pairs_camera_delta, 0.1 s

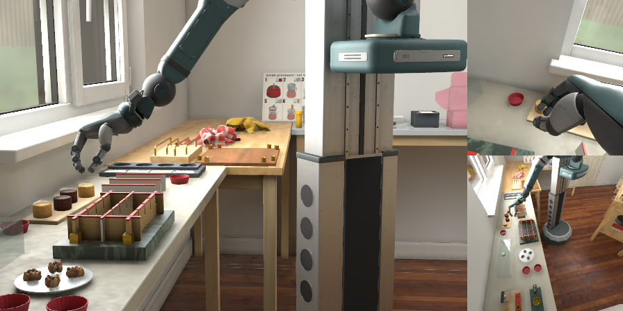R -323 22 1355, -21 92 -34, -95 -11 29, 12, tips 15 33 124, 22 60 125, 5 60 126. Base. Camera 356, -1 -99 -16

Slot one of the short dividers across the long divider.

position x=+0 y=+0 z=+0 grip=+1 thumb thumb_x=+0 thumb_y=+0 thumb_z=+0 index index_x=+0 index_y=+0 index_z=+0 middle middle_x=+0 middle_y=+0 middle_z=+0 | base forward=-6 left=+0 turn_left=+0.2
